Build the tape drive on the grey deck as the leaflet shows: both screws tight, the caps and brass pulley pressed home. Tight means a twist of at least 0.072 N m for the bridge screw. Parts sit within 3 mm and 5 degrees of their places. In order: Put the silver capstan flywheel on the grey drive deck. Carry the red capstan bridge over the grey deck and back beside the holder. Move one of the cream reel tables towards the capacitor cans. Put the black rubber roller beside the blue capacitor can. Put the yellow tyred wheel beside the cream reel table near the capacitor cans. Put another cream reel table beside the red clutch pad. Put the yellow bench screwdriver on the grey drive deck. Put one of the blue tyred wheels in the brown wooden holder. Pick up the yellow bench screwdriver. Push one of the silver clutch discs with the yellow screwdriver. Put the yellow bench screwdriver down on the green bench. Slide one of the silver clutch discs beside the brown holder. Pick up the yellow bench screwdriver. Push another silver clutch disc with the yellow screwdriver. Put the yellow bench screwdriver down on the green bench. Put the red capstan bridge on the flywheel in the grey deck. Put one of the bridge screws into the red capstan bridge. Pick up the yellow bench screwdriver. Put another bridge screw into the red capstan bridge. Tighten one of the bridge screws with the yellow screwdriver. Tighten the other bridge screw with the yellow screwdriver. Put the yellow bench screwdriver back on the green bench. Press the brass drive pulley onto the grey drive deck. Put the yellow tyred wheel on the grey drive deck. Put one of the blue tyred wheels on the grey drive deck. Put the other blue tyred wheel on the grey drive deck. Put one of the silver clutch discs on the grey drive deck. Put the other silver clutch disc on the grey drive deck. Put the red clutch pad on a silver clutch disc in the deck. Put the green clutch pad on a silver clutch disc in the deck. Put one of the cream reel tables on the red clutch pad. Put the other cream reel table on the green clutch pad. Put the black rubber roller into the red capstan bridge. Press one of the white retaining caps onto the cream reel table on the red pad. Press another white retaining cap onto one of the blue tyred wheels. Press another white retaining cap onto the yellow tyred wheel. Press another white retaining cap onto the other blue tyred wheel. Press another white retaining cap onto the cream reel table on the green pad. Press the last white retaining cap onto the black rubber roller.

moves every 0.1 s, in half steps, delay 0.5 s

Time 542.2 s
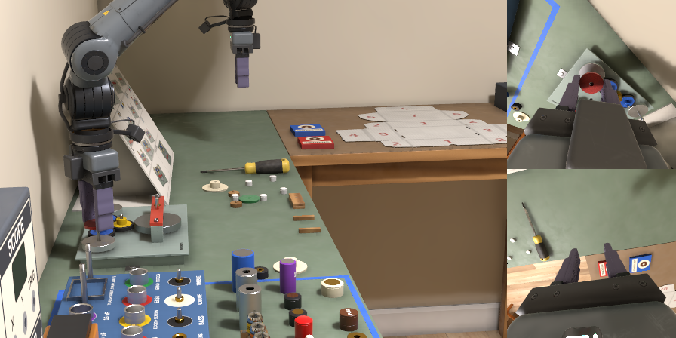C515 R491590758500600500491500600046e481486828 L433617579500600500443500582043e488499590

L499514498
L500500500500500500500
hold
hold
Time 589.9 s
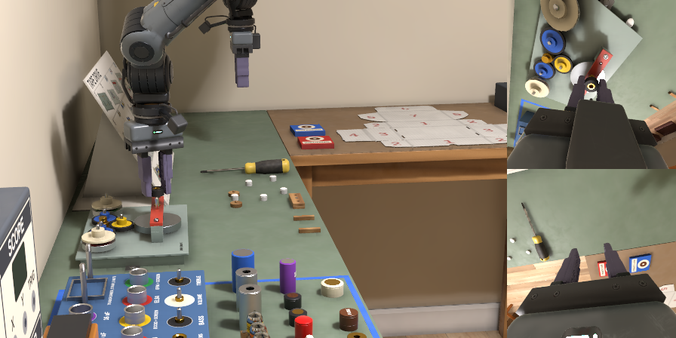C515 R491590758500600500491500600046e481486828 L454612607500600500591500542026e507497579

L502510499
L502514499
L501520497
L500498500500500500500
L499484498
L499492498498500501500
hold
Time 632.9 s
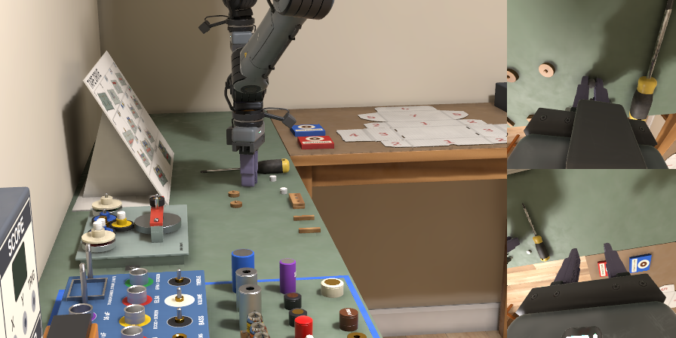C515 R491589758500600500491500600046e481485828 L496631684500600500525500597014e521523617

L452458441500492500500
L436474426500490500500
L432490421500490500500
L432496421498490501500
L432496421498490501500
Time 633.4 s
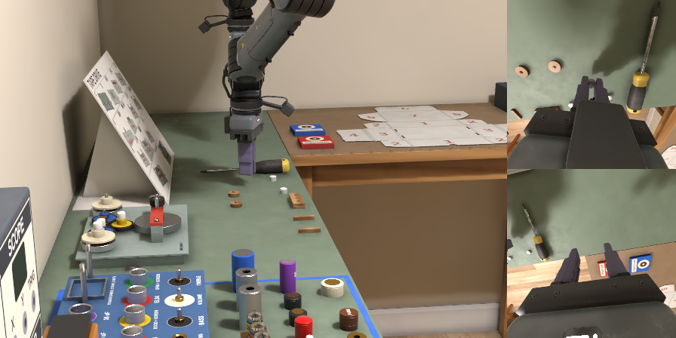C515 R491589758500600500491500600046e481485828 L494623683500600500525500597014e522522613

L432496421500490500500
L431494419500488500500e474490482
L432494421500488500500
L432494421500490500500
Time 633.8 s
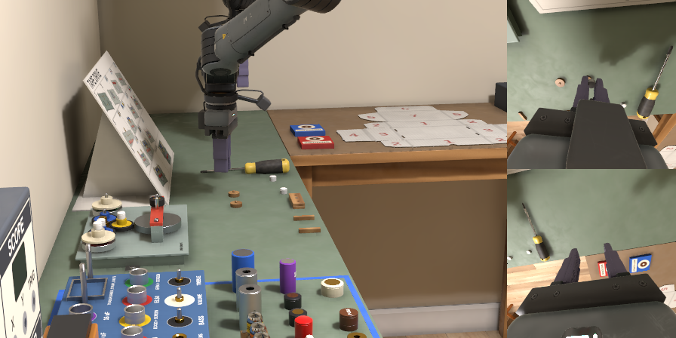C515 R491590758500600500491500600046e481485828 L478619664499600500516500599014e524518604

L434496420500490500500
L432496421500490500500
L432494421500490500500
L432494421500490500500
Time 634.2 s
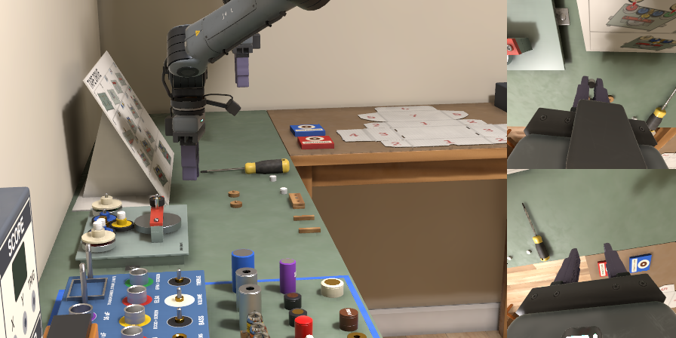C515 R491590758500600500491500600046e481485828 L462617647499600500508500600014e519516600

L432496423500490500500
L436496428498490501500
L447496439498492501500
L461500453500494500500
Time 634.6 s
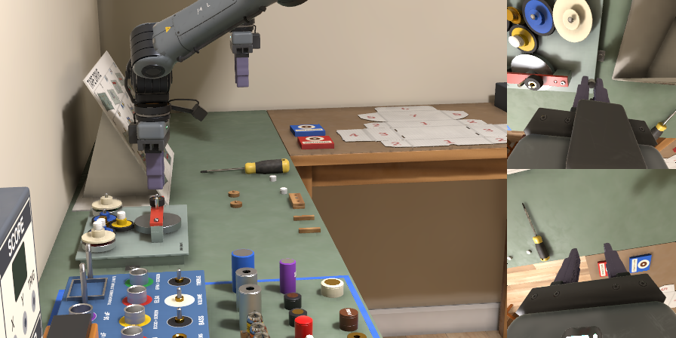C515 R491589758500600500491500600046e481485828 L449617631499600500501500600014e513514599

L477508472500496500500
L489514489
hold
L500504500
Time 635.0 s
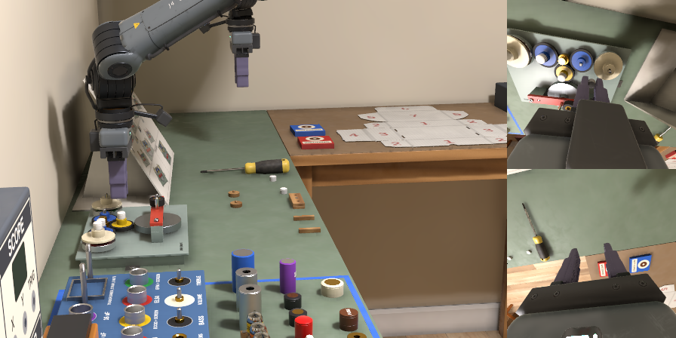C515 R491589758500600500491500600046e481485828 L434615613500600500493500600014e500511599

hold
L500500500
hold
hold
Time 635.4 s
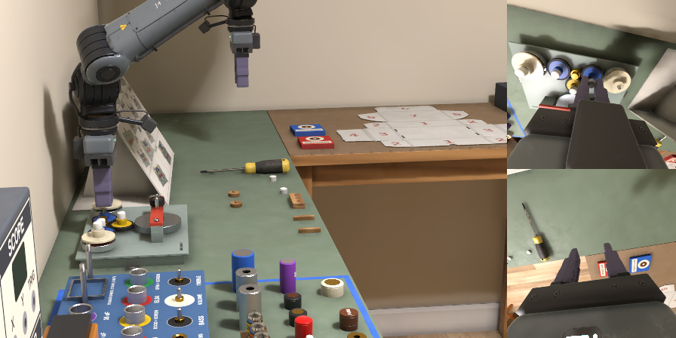C515 R491589758500600500491500600046e481485828 L430617610500600500491500600014e496510600

hold
L500502500
L501504502
L499506503
L500510500
L500510500
L500510500
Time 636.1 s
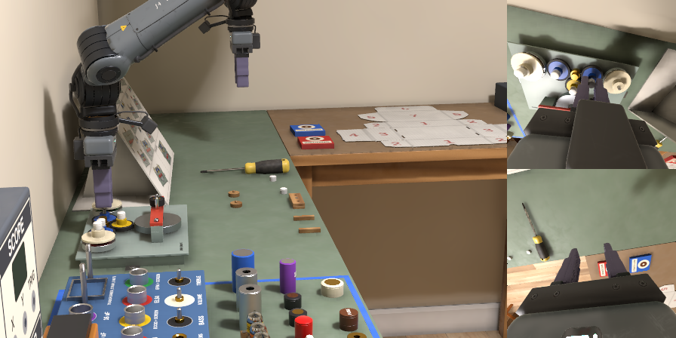C515 R491589758500600500491500600046e481485828 L430618609500600500491500600014e496510600

L500514500
hold
L500512500
hold
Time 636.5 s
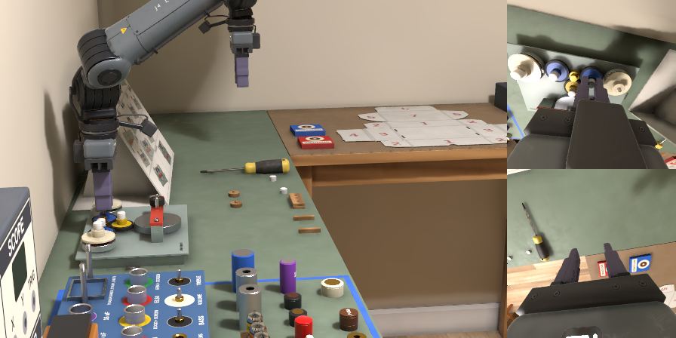C515 R491589758500600500491500600046e481485828 L430619610500600500491500600014e495510601

hold
L499508498
L499512498
L500514500
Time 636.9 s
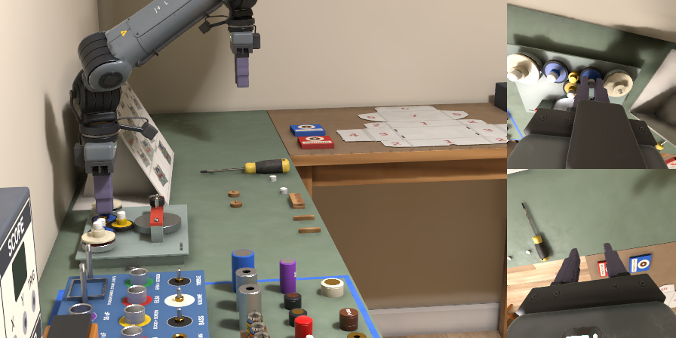C515 R491590758500600500491500600046e481485828 L430620610500600500491500600014e495511602

L500518500
hold
hold
L499508498
L499502498
